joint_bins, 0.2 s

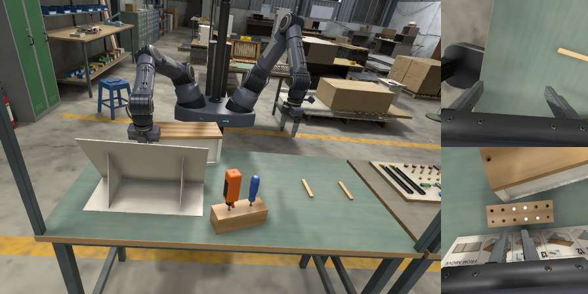R joints 13 62 18 48 -36 88 7, 593 -284 139, -26 0 -97, 0 100 0, 22. L joints -1 18 -18 108 -18 51 -83, 408 329 202, 0 0 -100, 98 19 0, 104. Torso joints 590. Base. Camera 1474 -74 682, -87 8 -49, 3 99 11

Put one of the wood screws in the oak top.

138 115 129 170 126 103 139 51 128 128 128 128 128 128 128 240 128 128 128 128
